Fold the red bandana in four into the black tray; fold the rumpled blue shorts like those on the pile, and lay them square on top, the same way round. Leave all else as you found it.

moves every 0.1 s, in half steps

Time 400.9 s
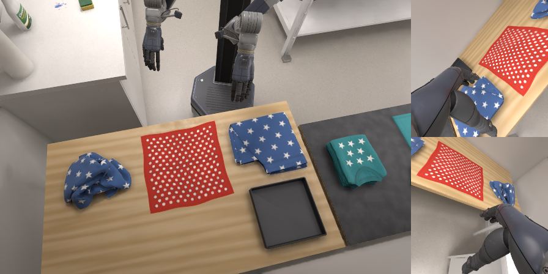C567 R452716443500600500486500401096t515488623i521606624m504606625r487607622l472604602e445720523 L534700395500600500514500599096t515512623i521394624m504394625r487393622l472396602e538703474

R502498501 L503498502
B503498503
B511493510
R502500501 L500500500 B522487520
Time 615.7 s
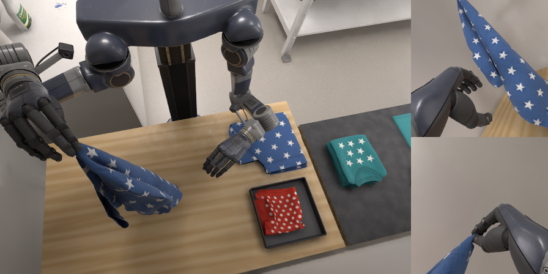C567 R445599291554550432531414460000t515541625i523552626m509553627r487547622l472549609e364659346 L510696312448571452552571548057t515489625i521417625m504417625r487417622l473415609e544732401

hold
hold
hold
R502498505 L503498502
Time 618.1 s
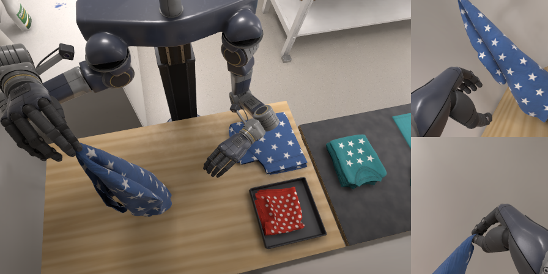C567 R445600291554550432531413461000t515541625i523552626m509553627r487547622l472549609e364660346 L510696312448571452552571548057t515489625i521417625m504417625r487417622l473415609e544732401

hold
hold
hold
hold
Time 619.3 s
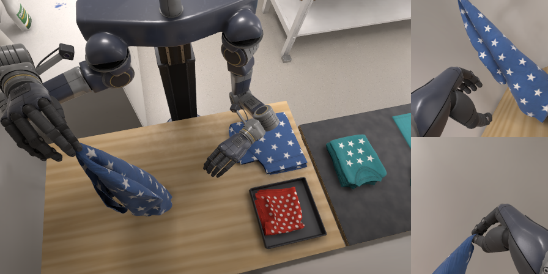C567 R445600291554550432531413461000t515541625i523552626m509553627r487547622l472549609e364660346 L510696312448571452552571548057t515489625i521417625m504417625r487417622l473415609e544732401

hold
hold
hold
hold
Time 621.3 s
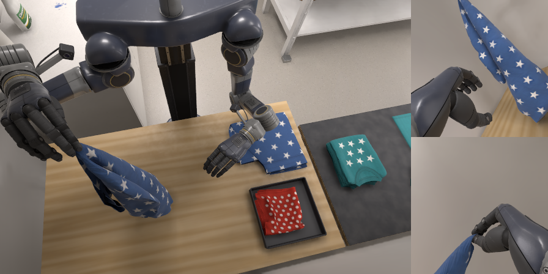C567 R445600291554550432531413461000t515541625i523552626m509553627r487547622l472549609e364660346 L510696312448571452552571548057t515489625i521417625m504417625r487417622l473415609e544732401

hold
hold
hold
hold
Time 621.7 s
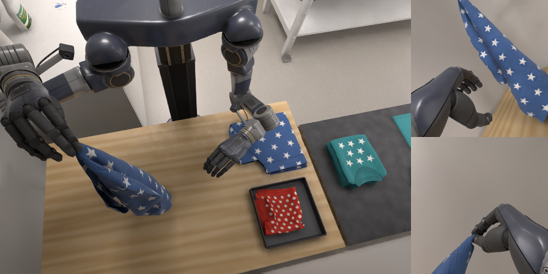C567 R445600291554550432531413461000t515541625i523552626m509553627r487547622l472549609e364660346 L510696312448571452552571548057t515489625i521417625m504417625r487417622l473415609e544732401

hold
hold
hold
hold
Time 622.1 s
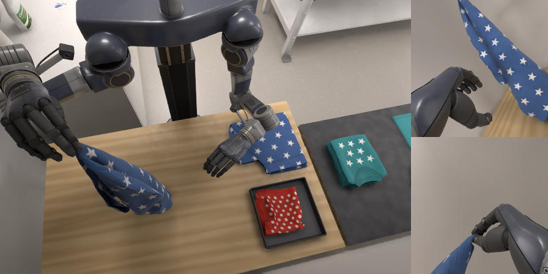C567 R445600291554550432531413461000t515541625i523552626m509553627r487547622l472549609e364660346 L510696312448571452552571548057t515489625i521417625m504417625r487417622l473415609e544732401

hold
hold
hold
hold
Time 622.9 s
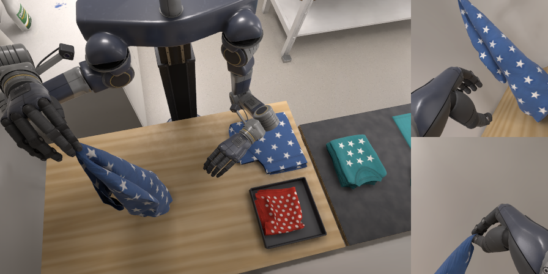C567 R445600291554550432531413461000t515541625i523552626m509553627r487547622l472549609e364660346 L510696312448571452552571548057t515489625i521417625m504417625r487417622l473415609e544732401

hold
hold
hold
hold
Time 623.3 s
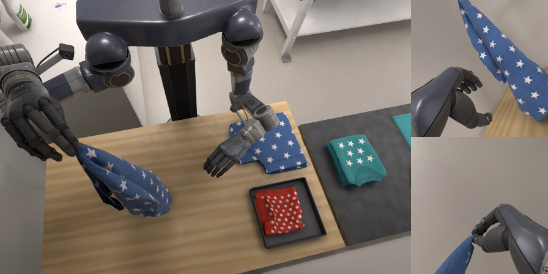C567 R445600291554550432531413461000t515541625i523552626m509553627r487547622l472549609e364660346 L510696312448571452552571548057t515489625i521417625m504417625r487417622l473415609e544732401

hold
hold
hold
hold
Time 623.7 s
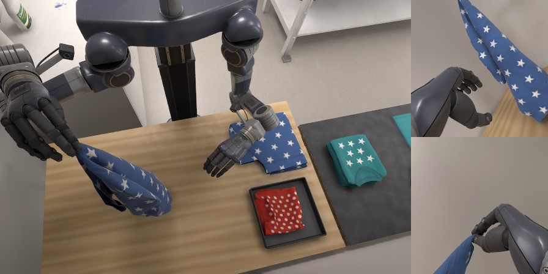C567 R445600291554550432531413461000t515541625i523552626m509553627r487547622l472549609e364660346 L510696312448571452552571548057t515489625i521417625m504417625r487417622l473415609e544732401

hold
hold
hold
hold
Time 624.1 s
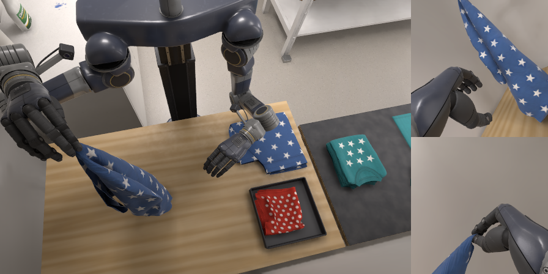C567 R445600291554550432531413461000t515541625i523552626m509553627r487547622l472549609e364660346 L510696312448571452552571548057t515489625i521417625m504417625r487417622l473415609e544732401

hold
hold
hold
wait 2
R502496505500498500500
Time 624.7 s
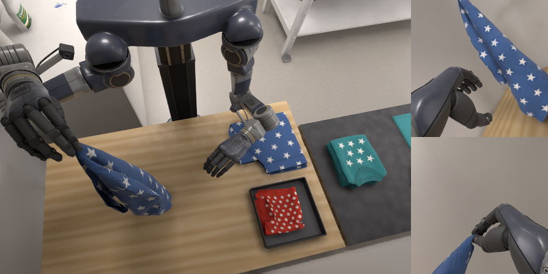C567 R445600291554550432531413461000t515541625i523552626m509553627r487547622l472549609e364660346 L510696312448571452552571548057t515489625i521417625m504417625r487417622l473415609e544732401

R502496505500494500500
R502496505500490500500
R501496507498488499500
R501496507498484499500
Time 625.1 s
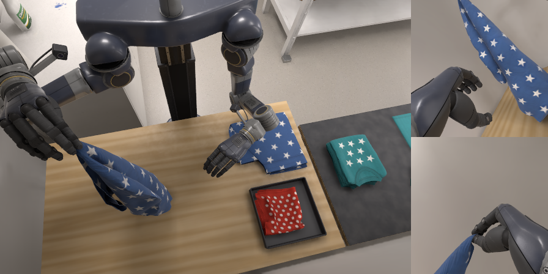C567 R445599292559550436534413464000t516540625i523552626m509553627r487547622l472549609e365662345 L510696312448571452552571548057t515489625i521417625m504417625r487417622l473415609e544732401

R501496507500482500500
R501496507500480500500
R501494507498480499500
R501494507498480499500
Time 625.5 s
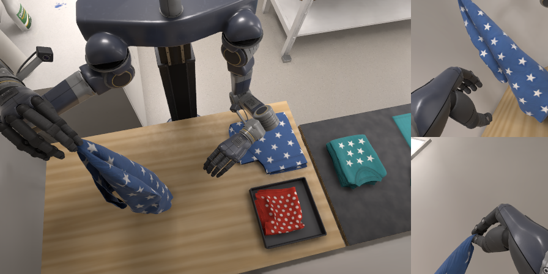C567 R445599292567549444538413469000t516540625i523552626m509553627r487547622l472549609e368666340 L510696312448571452552571548057t515489625i521417625m504417625r487417622l473415609e544732401

R501496507500480500500e511510485
R500496509500480500500
R501496507500480500500
R501494507500480500500
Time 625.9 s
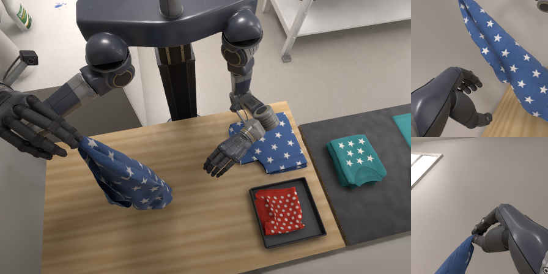C567 R445598294576549457543413476000t516540625i522552626m509553627r487547622l472549609e371668336 L510696312448571452552571548057t515489625i521417625m504417625r487417622l473415609e545732401

R501496507500480500500 L501500503
R502496508500480500500
R503496506500480500500
R502494505498480499500
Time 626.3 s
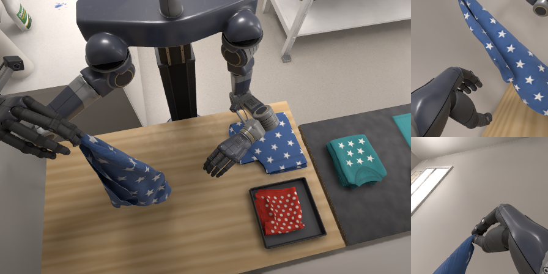C567 R445598295581549467546413481000t516540625i522552626m509553627r487547622l472549609e375669332 L510696312448571452552571548057t515489625i521417625m504417625r487417622l473415609e544732401

R501494507499480497500
R502496508500480500500
R502496508500480500500
R501494507500480500500
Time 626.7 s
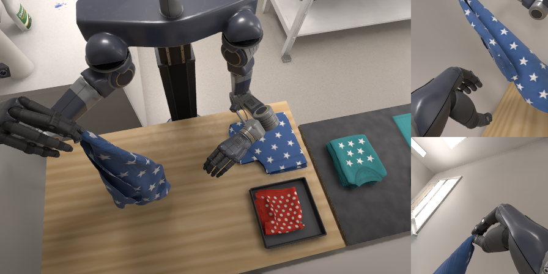C567 R445597296586548481547412490000t516540625i522552626m509553627r487547622l472549609e379669328 L510696312448571452552571548057t515489625i521417625m504417625r487417622l473415609e544732401

R502496505500480500500
R503496506500480500500e514494487
R503496506500480500500
R501496507500480500500
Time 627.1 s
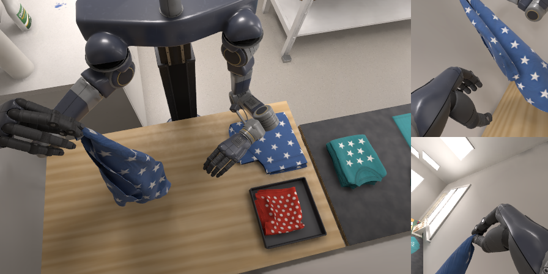C567 R445597297587548495548412497000t516540625i522552626m509553627r487547622l472549609e382667324 L510696312448571452552571548057t515489625i521417625m504417625r487417622l473415609e544732401

R502496505500480500500
R503494506500480500500
R503494506500480500500
R503494506498480499500
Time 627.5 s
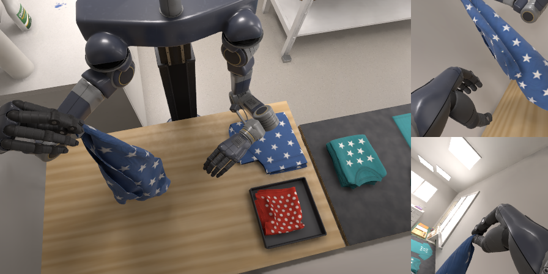C567 R446596298587548508548412504000t516540625i522552626m509553627r487547622l472549609e387665321 L510696312448571452552571548057t515489625i521417625m504417625r487417622l473415609e544732401

R502496508499480497500
R502496508501480498500
R503496506500480500500
R503496506500480500500
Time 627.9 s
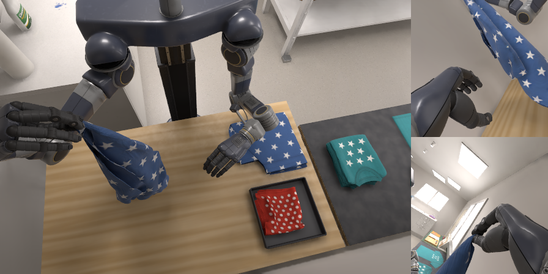C567 R446596300586547521546412511000t515540625i522552626m509553627r487547622l472549609e391663317 L510696312448571452552571548057t515489625i521417625m504417625r487417622l473415609e544732401

R503496506500480500500
R503494506500480500500
R503494506500480500500e517484491
R502496508500480500500
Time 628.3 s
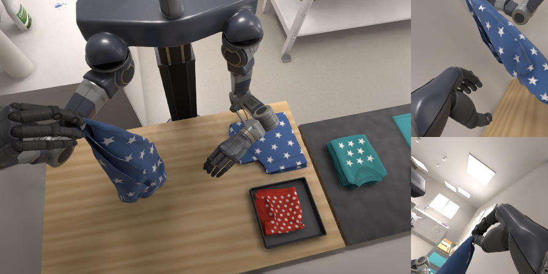C567 R446595301581547534543412518000t515540625i522552626m509553627r487547622l472549609e396660315 L510696312448571452552571548057t515489625i521417625m504417625r487417622l473415609e544732401

R503496506500482500500
R503496506500484500500
R503496506500486500500
R502496505500488500500
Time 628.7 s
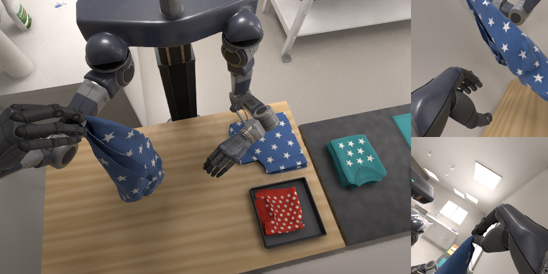C567 R446595302577547543541412523000t515540625i522552626m509553627r487547622l472549609e400658313 L510696312448571452552571548057t515489625i521417625m504417625r487417622l473415609e544732401

R502496505500492500500
hold
hold
hold
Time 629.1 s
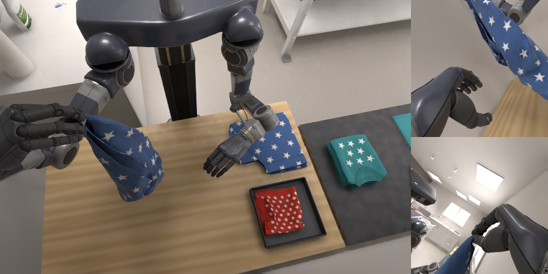C567 R446595302576547545540412524000t515540625i522552626m509553627r487547622l472549609e401657312 L510696312448571452552571548057t515489625i521417625m504417625r487417622l473415609e544732401

hold
hold
hold
hold
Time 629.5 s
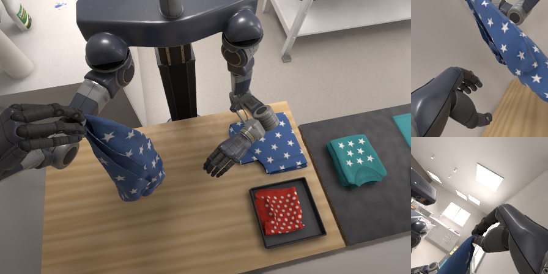C567 R446595302576547545540412524000t515540625i522552626m509553627r487547622l472549609e401657312 L510696312448571452552571548057t515489625i521417625m504417625r487417622l473415609e544732401

hold
hold
hold
hold
hold
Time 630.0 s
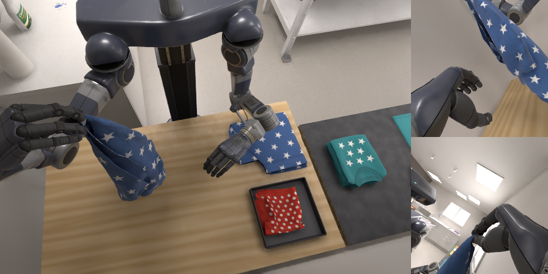C567 R446595302576547545540412524000t515540625i522552626m509553627r487547622l472549609e401657312 L510696312448571452552571548057t515489625i521417625m504417625r487417622l473415609e544732401

L498496499504500500500t500496500i500504500m500503500r500503500l500503500
L494494494509500500500t501495500i500503500m500501500r500505500l500505500
L491490488515502502500t501481497i500510499m500505499
L487488481520502505500t500496500i500502500m500502500
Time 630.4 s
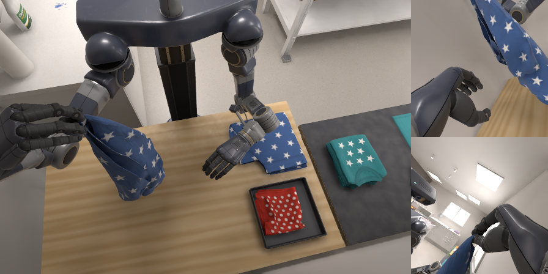C567 R446595302576547545540412524000t515541625i522552626m509553627r487547622l472549609e401657312 L509695310448574457552567552045t515481624i521423625m504420625r487421622l473419609e549731397

L483486477527502506500t501485497i499509499m500507499
L481484473530502508500t500507501i500497501m500501501
L479484472532502509500
L481484473531500510500t499510501
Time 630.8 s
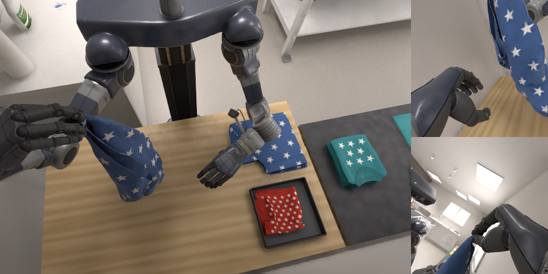C567 R446595302576547545540412524000t515541625i522552626m509553627r487547622l472549609e401657312 L504692304442579478549555567044t515482624i521423626m504423626r487422622l473420609e560725383

L481482473530498512500i500499500m500499500
L480484475529498514500
L481486476530496517500e513474461
L483486477530496517500
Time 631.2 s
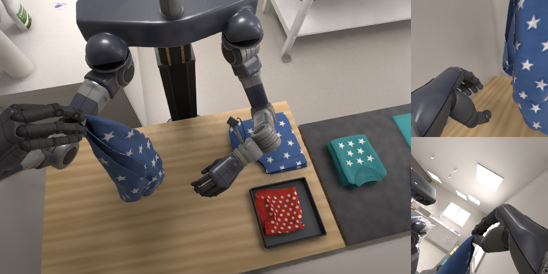C567 R446595302576547545540412524000t515541625i522552626m509553627r487547622l472549609e401657312 L500689299435576492543545578047t515484624i521423626m504422626r487422622l473420609e564718373

R503498504 L483488477527496517500
L483488477526494519500
L483488477526492519500
L485488478526492519500
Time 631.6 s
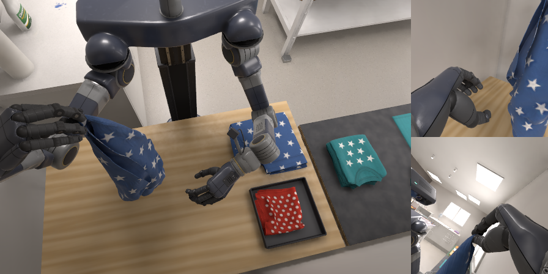C567 R446595302576547545540412524000t515541625i522552626m509553627r487547622l472549609e401657312 L495686294425566505535533588047t515484624i521423626m504422626r487422622l473420609e563715367

L485488478523492520500
L484490480522492522500
L486490481521490523500
L486490481521488523500
